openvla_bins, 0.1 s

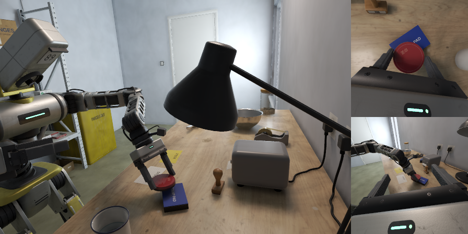R -274 61 476, 71 -17 69, 69 -3 -72, 110. L -42 199 682, 47 88 -11, -64 25 -73, 81. Camera 428, -8 -96 -26

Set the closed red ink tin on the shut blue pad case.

128 128 128 128 128 128 255 134 130 123 128 128 128 176
